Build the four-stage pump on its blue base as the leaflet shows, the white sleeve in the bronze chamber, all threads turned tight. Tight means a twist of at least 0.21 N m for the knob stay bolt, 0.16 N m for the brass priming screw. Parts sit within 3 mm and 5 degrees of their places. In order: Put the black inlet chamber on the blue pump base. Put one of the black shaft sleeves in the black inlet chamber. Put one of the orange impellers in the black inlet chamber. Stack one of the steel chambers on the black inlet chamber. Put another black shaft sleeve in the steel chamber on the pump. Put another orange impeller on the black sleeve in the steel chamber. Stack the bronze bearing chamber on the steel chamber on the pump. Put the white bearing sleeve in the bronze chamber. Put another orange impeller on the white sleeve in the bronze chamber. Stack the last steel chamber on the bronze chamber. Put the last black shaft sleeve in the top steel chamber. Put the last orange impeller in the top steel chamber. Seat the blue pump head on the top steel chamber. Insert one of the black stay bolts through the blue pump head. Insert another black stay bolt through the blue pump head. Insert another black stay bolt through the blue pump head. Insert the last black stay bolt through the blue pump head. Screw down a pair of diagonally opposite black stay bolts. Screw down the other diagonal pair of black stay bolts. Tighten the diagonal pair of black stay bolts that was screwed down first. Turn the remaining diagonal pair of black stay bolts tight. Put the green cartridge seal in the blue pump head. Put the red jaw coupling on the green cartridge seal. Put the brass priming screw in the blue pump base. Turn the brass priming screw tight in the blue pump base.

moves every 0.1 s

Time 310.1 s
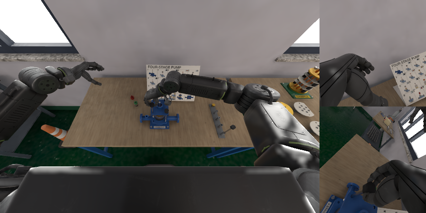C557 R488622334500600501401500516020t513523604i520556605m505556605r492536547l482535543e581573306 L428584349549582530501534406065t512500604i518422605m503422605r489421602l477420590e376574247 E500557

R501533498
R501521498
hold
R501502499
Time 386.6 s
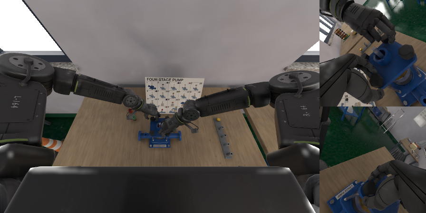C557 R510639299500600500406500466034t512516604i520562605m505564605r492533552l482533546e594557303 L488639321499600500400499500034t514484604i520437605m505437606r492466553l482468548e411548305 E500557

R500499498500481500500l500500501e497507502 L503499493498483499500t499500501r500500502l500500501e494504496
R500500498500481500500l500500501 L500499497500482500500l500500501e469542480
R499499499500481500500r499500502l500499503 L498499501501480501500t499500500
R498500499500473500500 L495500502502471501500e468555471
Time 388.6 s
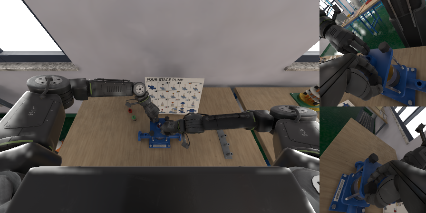C557 R510639299502600499410502544021t510523604i520556605m505557606r492533550l482533545e603577288 L487639321500600501432499573021t515475604i520442606m504442605r492467549l482467545e414564305 E500557

R500498499502565502500t507510498m500493498r500501498l500501498 L501497498499562500500t497492497i499509497m501508497l500499498e554493521
R500498498502545502500t505507499i500495499 L500497499499543500500t498492498i499508498
Rt503506499m500494498 Lt499490497m500507497r499499499
R499498498r500501499l500501499 Lt499486496i498508498m500508497l500499499
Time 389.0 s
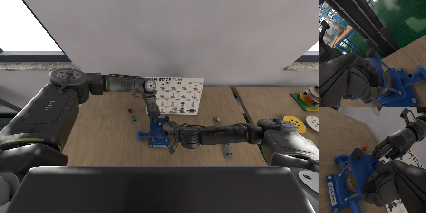C557 R510639299500600500442500581022t513523604i520557606m505557606r492534548l482534544e599590282 L487639321501600500472501596021t513477604i520443605m505443605r492466548l482466543e427562310 E500557

Rt501505499i499496499 Lt499485496m500509497
Ri499495499m500495498r500501499 Lr500499499
Rt501504499i499496499r500501500 Lt499488496i499508498m500508497
R499499498500485500500t501502499i500498499m500498499 L500498499501485501500t500495498i500504499m500504498e489497497
R499500498500463500500t501500500i501500500m500501500r500499500 L500498498501463501500t500501500i500500499m500500499r500501501
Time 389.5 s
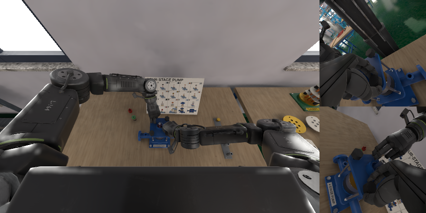C557 R510639299500600500440500580022t513522604i520557606m505557606r492535548l482534543e600589282 L487639321500600500470500595022t513477604i520443605m505442605r492465547l482465542e427562310 E500557

R500499498500444500500t500499500i500501500r500499500e516452520 L499498499500444500500t500501500i500499500m500499500e458494487
R500499498500435500500t500498500i500502500m500502500 L499498499500435500500t500502500i499498500m500499500
R500498499499434501500t500497500i500503500m500501500 L498499499500434499500t500502500i499498500m500498500e458486484
R500497500499437501500t500496500i500504500m500503500 L499499498500436499500t500503500i500497500m500496500
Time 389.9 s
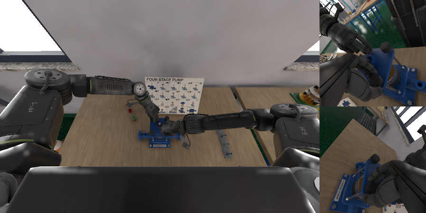C557 R510640298502600500403502523027t513520604i520559605m505561606r492534548l482534543e603573291 L487639321498600501417498556026t513479604i520440605m505440605r492466548l482465543e413559306 E500557

R500497503500446502500t500496500i500504500m500503499r500500503l501498502 L499499498500444498500t500503500i500497500m500496500
R501497505500459501500l500499504 L500498498500457498500m500498500e495470500
R500498504500471501500m500501499r500501504e482482517 L501499497500469498500l500501501
R500498501500477500500i499500500r500499504l500500502e491501506 L503498495499478498500t500502500r500501502l501502502e516469508
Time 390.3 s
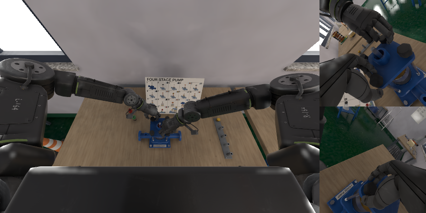C557 R510639299500600500404501471034t513517604i521563606m505563605r492535551l482533546e595558302 L488639321499600500400499504032t513482604i520437605m505437605r492466548l482465543e410549305 E500557

R500499499500479500500r500499504l500500501e497508502 L504499493498482499500r500501505l500501503e491507495
R501499498500480500500l500500501 L501499496499481500500r500500504l500501503e473533483
R500500498500480500500l500500501 L498500499500479501500t500501501r500500503l500500505e466549476
R498499499500470500500r500500501l500500501 L495500501501469501500r500500502
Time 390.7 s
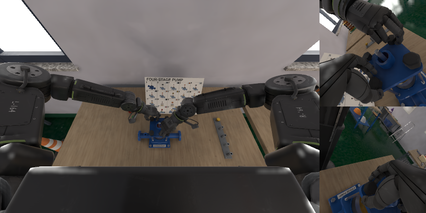C557 R510639299500600500414500449034t513516604i520563605m505563605r492533554l482533547e592560303 L488639320500600499402499482034t513483604i520437605m505437605r492466552l482467547e404554302 E500557

R498500499500455500500i500499500l501500503 L497500500501455501500i500501500r500500503
R499500499499442500500t500505500i500495500m500496500e460509519 L499500501502441500500t500495500i500505500m500505500l500500502
R499499499499435500500 L500498502502433500500t500494500
R499498499499459500500i500494500m500496500 L500497502503457499500i500505500m500505500
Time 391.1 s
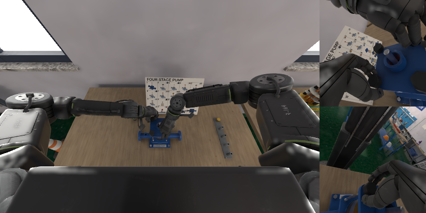C557 R510639299500600500456500410028t513519604i520559606m505560605r492533555l482533550e582563308 L487639320499600498427498432028t513481605i520440605m505440605r492466555l482467550e400573293 E500557

R500499499500501500500t499504500m500496500e498500501 L500498500502500499500t500499500i500501500m500501500
R501500499501539499500t499501500i500499500m501500500e529496488 L501500498501539500500t501492498i499504499m500503499r500500499l501500499
R502500498501560499500t500511497i500495498m500496498r500500499l500500499 L501500497500560500500t502482494i499509497m500507497r500500497l501500498
R502499498500562500500t503522493i499489497m500492497r500500498l500500498e539491481 L501499498500561499500t502478492i498512497m499510496e517433533
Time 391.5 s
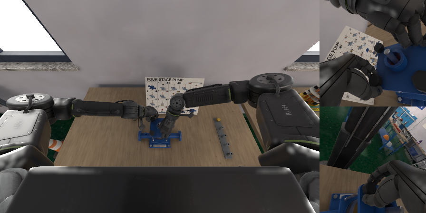C557 R510639299501600501439501420024t512521604i520557605m506558605r492533555l482533550e586562306 L488640320498600499415498447022t513476604i520441605m505441605r492466554l482467549e400569294 E500557

R501499498500555501500t504527490i498487496m499489496r500500497 L500498500500554498500i499512497m500511496l501500498e526438533
R501498498500548501500t505524491i498487496l500500498e524492486 L499497503501545499500t505478492i499513497m500513496r500500498l500500498e521469521
R500498496500546501500t504523492i498485495m499489496r500500498l501500498e527510479 L500497502501544500500r500500498
R499499496500551501500t504520493i498486496m500490497r500500498e532534466 L500497501500551499500t503480493i498512497m500512496r500500498l500500498
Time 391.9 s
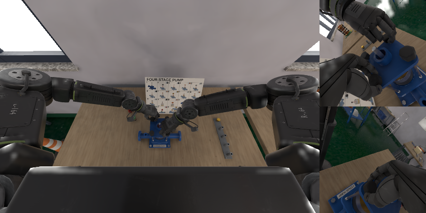C557 R510639299501600500405501469020t511524604i520556605m504557604r492533552l482533547e595560301 L487640321498600500400498502020t514475604i521442605m505442605r492466551l482467547e405556302 E500557

R499499496500558501500t504517494i498488496m500491497r500500498l500500498 L500497499499559499500t500484495i498511497m500510497r500500498l500500498
R499499497501565501500t506516495i498491497m501493498r500500498l500500498 L501498499499565498500t499487496i498510497m500508497r500500498
R500499498502569501500t507513496i499493498m501494498r500500498 L501498498499567499500t499489497i498509498m500507498r500500498l500499498
R500498498502570501500t507512497m501495498r500500498l500500498e495556468 L500498498499568499500t498491497i498508498m500506498r500499498e553507520
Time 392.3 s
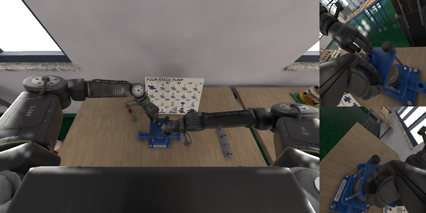C557 R509639298502600499407502536021t510523604i520556605m505557605r492533550l482533545e603578287 L487640321500600501425499566021t514475604i521442605m505442605r492467549l482467545e414564305 E500557

R500498499502558501500t505508498i499495499m500496499l500500499 L500497498499556500500t499494498i499505499m500504498r500499499l500500499e549492520
R499498498501518501500t500502500i499498500m499498500r500500501l500500501 L499498498500517500500t500498500i500501500m500501500r500500501l500501501
R499499498501476501500t498499500i499499500m499500500l500500501e506478510 L499498499500476501500t501500500i501499500m500499500e487489498
R499499498501446500500t498498500i500500499m500501500 L498498498500446501500t501500500i501498500m500498500
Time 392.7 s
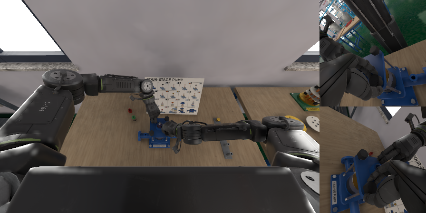C557 R509639299500600499424501565023t511522604i520558606m504558605r492533550l482533545e602585283 L487639321500600500450500587024t514478605i521442606m505442605r492466549l482467545e421562309 E500557

R500499498500436500500i500501499m500502499 L498499499500436500500t501500500i500497500m500497500e459488485
R500498500500436501500t499497500i500502500 L498499498500435500500t501501500i500497500m500497500
R501498502500440501500t500495500i500505500m500504500r500500501l500500501 L499499499500439499500t500505500i500496500m500496500r500500502l500500501e475473491
R501497504500452501500t501495500r500500502l500500502 L500498498500451499500t499505500i499498500r500500503
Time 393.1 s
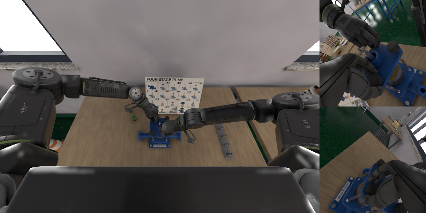C557 R510640298501600500400501497028t510519604i520559605m504561604r492533550l482533545e600566296 L487639321498600501405498532028t514479605i521438606m505438605r492467550l482467545e410556305 E500557

R501498504500465501500t502497500i500503500m501502501l500500503 L501498498500464498500t499505500m500499500r500500503l501501502
R500498502500475500500r500500502 L501498497500475498500r500500503l501501502
R500499500500479500500 L505499492498481498500t499501500r500499503l500500501e506485504
R500499499500481500500t501500500r500500502l500500501e493502505 L503499494499482499500r500500502l500500501e481522488
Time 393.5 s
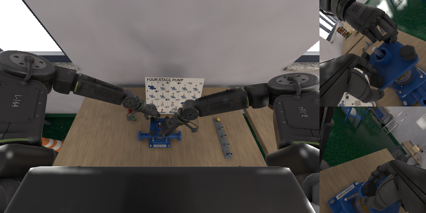C557 R510639299500600500407500463034t512516604i520562605m505563605r492533553l482533548e594558303 L488639321500600500400500496034t513484605i520437606m505437605r492467554l482468548e412546306 E500557

R500499498500481500500l500500501 L500499498500481500500l500500501e468542479
R499499498500480500500r499501502l500500502 L496499502501478501500r500500501e467548475
R498500498500468500500 L496500502501467501500l500500501e474550473
R499500500500453500500i500499500m500498500 L498500500501453501500t500498500i500502500m500502500l500499502e481556471
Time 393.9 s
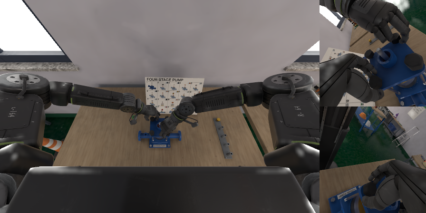C557 R510639299500600501420500441034t512516604i520562605m505563605r492534555l482533550e591560304 L488639320499600499404499472034t513484605i520437606m505437605r492466555l482468549e402560299 E500557

R500500499500440500500t500504500i500495500m500495500 L500500500501440500500t500495500i500506500m500505500
R500499499499436500500m500495500e451505521 L500498502502435500500m500505500
R499499499499467500500i500495500m500495500 L500498502502465499500t500495500i500506500m500505500
R499499499500509499500t500503501i500496500m500496500 L500499500502508499500t500498499i500502499m500501499
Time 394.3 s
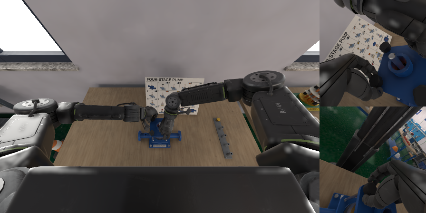C557 R510639299499600500470500405026t512519604i520558605m505558605r491534555l482533550e579562310 L487639321500600498439498421025t513479605i520442606m505442605r492466555l482467550e401577291 E500557

R501500499500545499500t501505499i500498499m500497499l501500499e532496486 L500500498501545500500t501491497i499506498m500504498r500500499l500500499e495463513
R502500499501562500500t502518495i499492498m499492497r500500498l501500498 L501500497500562500500t501483495i499509497m500507497r500500497l501500498
R502499499500561500500t504530489i498487496m499488494 L501498498500561499500t502477492i498515496m500511496
R501498498500555501500t504526490i498488496r500500498l500500498 L500497500500553498500t504474489i498517494m500515494l501500498
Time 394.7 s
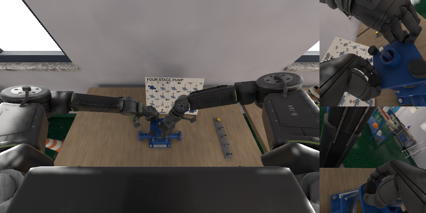C557 R510640299501600501424501435020t512523604i520556605m505556605r491534554l482533549e589560305 L488640320498600499406498467021t511476603i520442605m505442605r492466553l483467549e401563297 E500557

R501498497500548501500t503524491i498486495m500486494r500500498l500500498e523493487 L500497502501545499500t505475490i498515495m500514494r500500498l500500498e518479517
R500498496500548501500t503521493i498486496m500487495r500500498e530515476 L500497502501546499500t506476491i498514496m500514495r500500498l500500498
R499499495500554501500t502518494i498487496m500489496r500500498l501500498e533539464 L500497500500554499500t503478492i497514496m500512496r500500498l500500498
R499499496500561501500t503515496i498491498m500491497r500500498 L500497499499562499500t501482494i497512497m500510497r499500498l500500498
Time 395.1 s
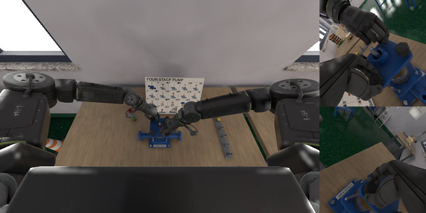C557 R510639299502600500401501486020t510523604i520555605m505556605r491534552l482533547e599563298 L487639321498600500402498521020t515474603i521441605m505443605r492466551l482467546e407560302 E500557

R500499497501567501500t505513497i499494499m500493498r500500498l500500498 L501497498499566499500t499486495i498512497m500508497r499500498
R500498498502570501500t507510498i499495499m500494498r500500498 L501497497499568499500t498488496i499511497m500507497r500500498l500499498
R500498498502571501500t507508498i499495499m500494498r500501498l500500498e491556470 L500498497499568499500t497490497i499510498r500499498e555500522
R500498498502559501500t507506499i499495499r500501498 L499497497499557499500t496496498i499508498m501504498e552489521
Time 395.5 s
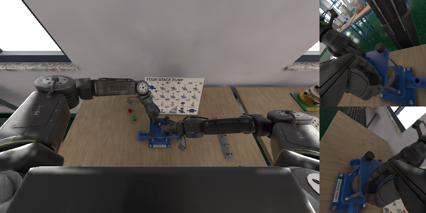C557 R509639298502600499419502558021t511523604i520556605m505557605r492534549l482534545e602583284 L487639321500600500444500583020t516476604i520442605m504443605r492466549l482466544e419565307 E500557

R500498499502538502500t505505499m500494499l500501498 L499497499500536500500t496493498l500499499
Rt503507498i499494498m500491497r500501499 Lt495491497m501505498r500499499
Rt500508498i499494498r500501499 Lt495485495i499506498m500507497
R501499499501502500500m499490496l500501499 L501499500t496482494i499507498m500509497r500499499
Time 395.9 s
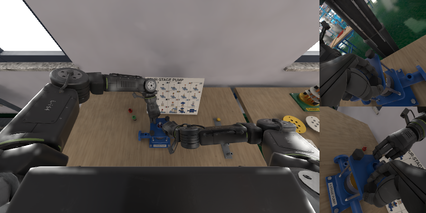C557 R510639299500600500442500581021t514523604i520555605m506558606r492535548l482534543e600590283 L487639321500600499473501596020t516476604i520444605m505442605r492465547l482465543e428562311 E500557

Rt500510497i499494498m499490496r500501499 Li499508498m500510496
Rt500511497i499493498m499489496 Lt496481493i499510497m500512496
R501499499500497500500t500509498i499495499m500492497 L502499499501496500500t496485495i499507498m500510497
R501499499500478500500t500503499i500498499m500497499e511479507 L501499499501477500500t498495499i499502500m500503500
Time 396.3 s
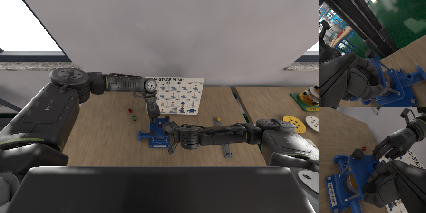C557 R510639299500600500442500581021t514523604i520555605m505558606r492536547l481535542e600590283 L488639321500600500472500596019t516476604i520445605m505442605r492464547l482465543e428562311 E500557

R502499499500457500500t500499500i500501500m500501500r500499500 L501499500501455500500t500501500i500499500m500499500
R502499499500440500500t500498500i500502500m500502500 L501499500500438500500t500501500i500498500m500498500e455494485
R501499499499434501500t499498500i500502500m500502500 L501499500500431500500t501502500i500498500
R500498499499435501500t500497500i500502500m500502500 L500499499500431500500t501502500i499498500m500498500e461482485
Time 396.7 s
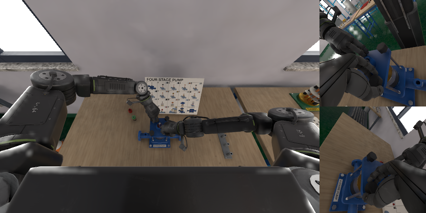C557 R510640298502600500407502536025t514521604i520558605m505561606r492535547l481535542e603577289 L487639321499600500424499565025t515478604i521441605m505440605r492464547l482465543e415560307 E500557

R500497501499440502500t499498500m500500499r500500502l500499502 L499499499500434499500t498502500i499500500m500499500r500501502l500501502e474471491
R500497503500450502500t499503500i499496500m500498499r500499509l501498508 L499498498501445498500t497501500m500504500r500502508l501502507
R501497505500464501500m500499499 L500498498501459498500t497501500i500501500
R500498503500474501500e484486514 L501498495499472498500e514465508
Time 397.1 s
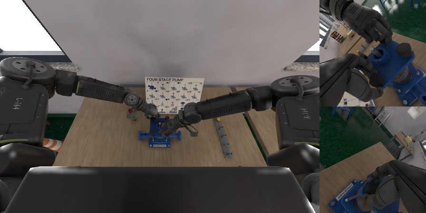C557 R510639299500600500403500476024t513521604i520556605m505560605r492534554l482533548e596558302 L488639322498600501400498504026t513480604i520440605m505442605r492467553l482467549e411548306 E500557

R500498500500479500500t499499500i500501500e492503505 L501498495499479498500t500494499i499504499m500502499l500500501e495497498
R500499499500480500500t500514496i499492497m500493498r500500499l500500499e498507501 L501498496499481499500t502479494i499511497m500508496r500499499l500500498e476525487
R499499499500481500500t502526490i498485495m500486495r500500497l500500498 L499499498500480499500t503467487i498517495m500515494r500500497e468542480
R498499499500481500500t503530488i498483495m500485495 L498499499501479500500t505465484i498516495m500516493
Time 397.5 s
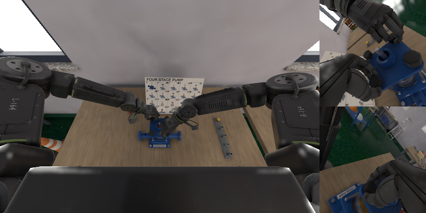C557 R510639299500600500411500454021t514523604i520556605m505557604r492534555l482533549e593559303 L487639320500600499402499481021t511477604i520444605m505443604r492466554l482467548e406551303 E500557

R499499498500484500500t502526490i498485495m500489496l501500498 L499499500501482500500t507466484i497517495m499517493r500500498l501500498
R500499498500491500500t501530488i498484495m500489496r500500498l501500498 L500499500501489500500i497518494m499519492r500500498
R500499498500497500500t502533485i497483494m499487495r500500498 L500499500501496500500r500500498l501500498e495509495
R500499498500501500500t502535483i497482493m499486494r500500498l500500498 L500499500501501500500m500518492r500500498l500500498e499505498
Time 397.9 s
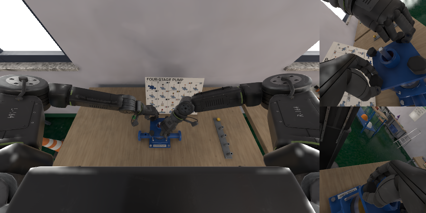C557 R510639299500600500418500442020t514523604i520555605m505556604r492534552l483533547e591560304 L487639321500600500406500466020t510476604i520444605m505444605r492466551l483467546e402559299 E500557

R499499498500505500500t503534483r500500498l500500498 L500499499500504500500e502497502
R499499499500510500500t503533484r500500498 L500499499500509500500t508469485i497516494m499516492r500500498l500500498
R499499499500514500500m500487494r500500498l500500498 L500499499500513500500t508470486m499516493l500499498
R499499499500516500500t503532485i498483493r500501498 L499499499500516500500t507470487i497515495m499515494r500499498e511482510
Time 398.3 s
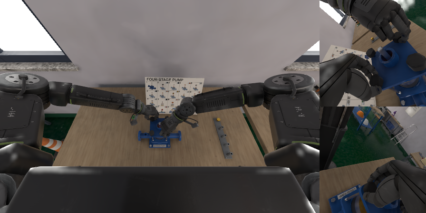C557 R510639299500600500414500450019t513523604i520555605m504556604r492534550l482533545e592560303 L487639321500600500403500474020t512476604i520443605m505444605r492466549l482467544e403557300 E500557

R499499499500517500500t502531486i498484494m501488495 L499499499500516500500t506471487e509490507
R499499499500517500500t502529487l500501499 L500499499500516500500m499514494l500499499e504498503
R499499499500517501500r499501499 L499499498500516500500
R498499499500517501500i498485495 L499499498500517500500t502478492i498513496m500510496r499499499
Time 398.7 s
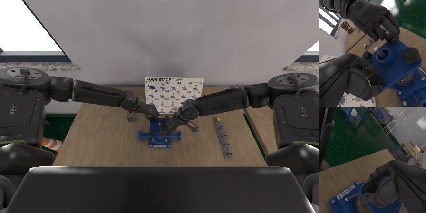C557 R510639299500600500406500467020t512524604i520555605m506557605r492535548l482534543e594558302 L487639321500600500400500493020t515476604i520443605m504445605r492466548l482466543e405555302 E500557

R499499499500518500500 L500499498500517500500t501481493i499512496m501509496l500499500
R499499499501518500500 L500499498500517500500t500478492i499514496m501510496
R499499499501517500500t505528488r500501499l500501499 L499499498500517500500t500474489i499516495m501511495r500499500
R499499499501517500500 L499499497500517500500t499469486i498519494m500514494
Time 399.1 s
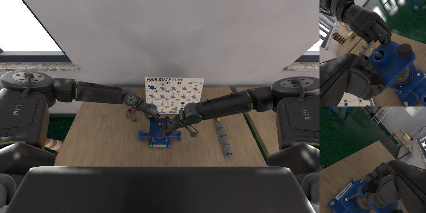C557 R510639299500600500401500486019t511524604i521555605m506558605r491535547l482534543e597560300 L487639321500600500401500512019t518476604i520442605m504445605r491465547l482465543e405558302 E500557

R499499499500517500500 L499499497500517500500t498468485i497519493m500514493
R499499499500518500500t505527488i497486495 L499499497500518500500
R499499499500518500500 L499499497500518500500t497469485
R499499499501517500500t506527488 L499499497500518500500
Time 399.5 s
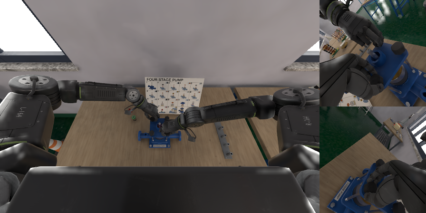C557 R510639299500600500400500505020t511524604i521555605m506558605r491536547l482535542e601566295 L487639321500600500405500531019t518475604i519442605m503446605r492464547l482465543e407562302 E500557

R499499500501517500500 L499499497500517500500t496471486
R499499500501517500500 L499499497500517500500
R500499500500515501500 L499499498500515500500t495471487m502513494
hold
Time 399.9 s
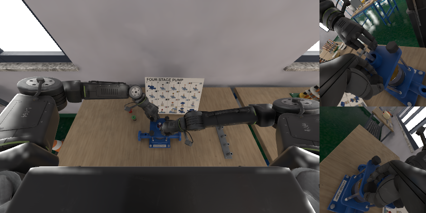C557 R510639299500600500403500524020t512524604i521555605m506558605r491536547l482535542e603572291 L487639321501600500412501548019t518475604i518442605m503446605r492464547l482465543e409564303 E500557

R500499499500505500500 L499499498500505501500t493471487i499518494
Rt507528488m498486494
hold
Lt492472487m501513494
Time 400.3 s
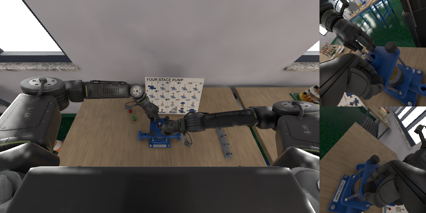C557 R510639299500600500404500528020t512524604i521555605m505558605r491536547l482535542e603573290 L488639321501600500414501551019t518475604i519442605m504445605r492464547l482465543e410564303 E500557

L498499498500502501500
R500499500501504500500 L498499498500506501500t491472487i499517494
R500499500500509500500 L498499498500511501500
R500499499500513500500 L499499498500515500500t490472487e511499506
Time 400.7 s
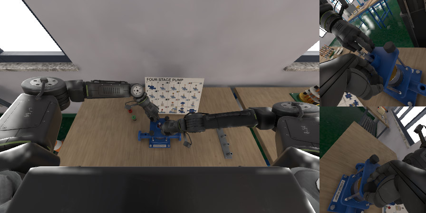C557 R510639299500600500405500531020t513524604i521555605m504557604r491536547l482535542e604574289 L487639321500600500416500555019t517475604i519442605m504445605r492464547l482465543e411564304 E500557

R500499499500515500500t507529487i497484494e500509495 L499499498500517500500
R499499499501515500500 L499499498500518501500
R499499499501515500500 L499499498501518501500
R500499499500515500500 L499499498501518501500
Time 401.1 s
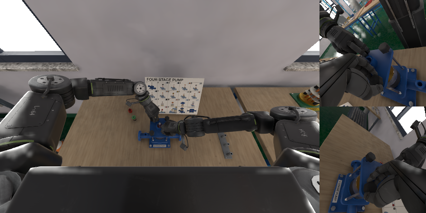C557 R510639299500600500412500547019t512524604i521555605m504557604r491536547l482535542e604578287 L487639321500600500428500570020t516476604i519443605m504444605r492464547l482465543e415564306 E500557

R500499499500516500500 L499499499500518500500t490471486
R500499499500516500500 L499499499500518500500
R500499500500515500500 L500499499500517500500
R500499500500511500500 L500499499500513501500
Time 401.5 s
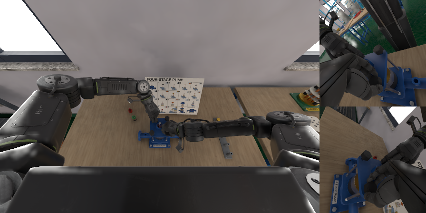C557 R510639299500600500421500561019t512524604i521555605m504557604r491536547l482535542e603582285 L487639321501600500443501582019t515475604i519444604m504443605r492464547l482465543e419565307 E500557

Li499514496m501516493
hold
hold
L502499501501501500500i498510496
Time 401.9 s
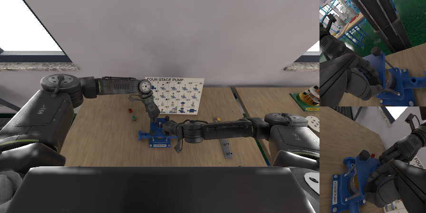C557 R510639299500600500424500565019t511524604i521554605m504557604r491536547l482535542e603584285 L487639321500600499448501586018t514475604i520447604m507443605r492464547l482465543e421565308 E500557

Lt491473487i499508497m498516493
Rt506517494i498491497m500492497 Lt491475488m498515494
Rt501502500i500499500m500499500
Rt500499500i500501500m500501500 Li498507498m499517493
Rt500499500i500502500m500502500
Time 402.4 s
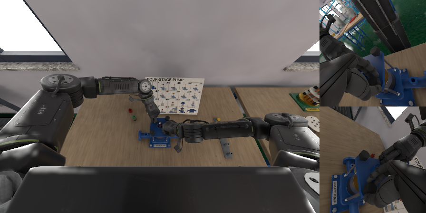C557 R510639300500600500424500566023t511521604i522555605m504558605r491536547l482535542e603583285 L487639321500600499449500586018t513475604i520447604m505442605r492464547l482465543e421565308 E500557

Rt500499500i500503500m500502500
Rt500499500i500503500m500503500
Rt501494500i499506500m500505500r500500501l500499501
Rt502494500m501504500r500498505l500498504
Rt502496500m501502501r500499504l500499503
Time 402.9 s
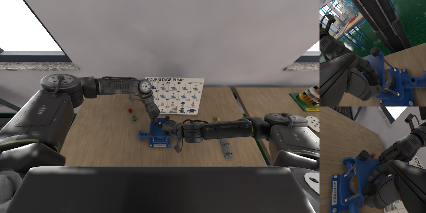C557 R510639300500600500425500566032t512517604i521561605m504561604r492535548l482534544e603583285 L487639321500600499449500586018t513475604i520447604m505442605r492464547l482465543e421565308 E500557

Rt501499500m501503501r500499503l501499505
R501495499r500498503
R501486499m501503501r500498503l501499503
R502475501i499501500m501504501l500499502
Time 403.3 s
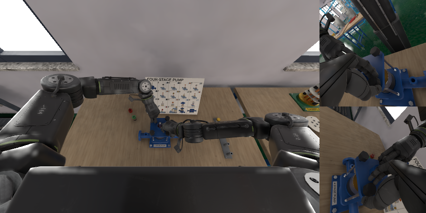C557 R510637299500600500425500566035t513516604i521562605m505564605r492533553l482533548e603583286 L487639321500600499449500586018t513475604i520447604m505442605r492464547l482465543e421565308 E500557

R502467504t500499500m500501500l500500501
R502464512m500499499r500501501l500500501
R501466525500499500500
R502475537500498500500m500499500r500501501e499474516
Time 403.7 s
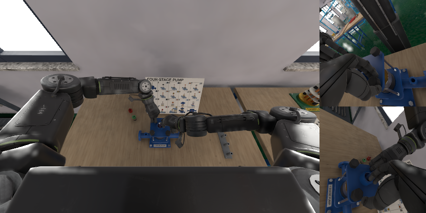C557 R510627303500600500424500565036t512515604i520563605m506564605r492533554l482533550e604578289 L487639321500600499449500586018t513475604i520447604m505442605r492464547l482465543e421565308 E500557

R502490545e498479514
R501502544500498500500r500500501
R501511537
R502511526 Lt496486495i499504499m500510496
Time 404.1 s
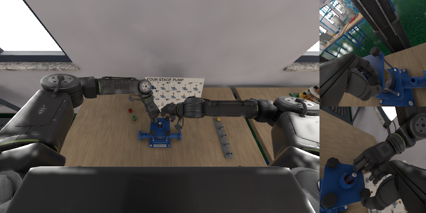C557 R509625317501600499423501564036t512515604i520563605m506564605r492533555l482533550e602572293 L487639321500600499449500586018t513475604i520447604m505442605r492464547l482465543e421565308 E500557

R503508514 Lt499499500i500501500m500501500
Lt500501500i500499500m500499500
Lt499502500i500499500m500499500
R501500499 Li500498500m500498500
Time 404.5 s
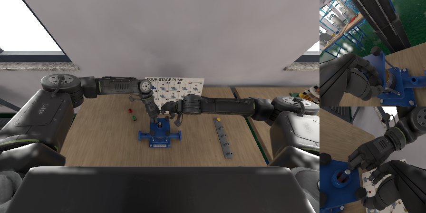C557 R509627321500600500423501564036t512515604i520563605m506564605r492533555l482533550e601572293 L487639321500600500449500586023t514478604i521444605m505440606r492464547l482465543e421565308 E500557

Lt498501500i499499500m500498500
Lt499506500i499495500m500496500r500501502l500501501
Lt499507500i499494500m500498500r500501503l500502504
Li499493500r500503504l500501503
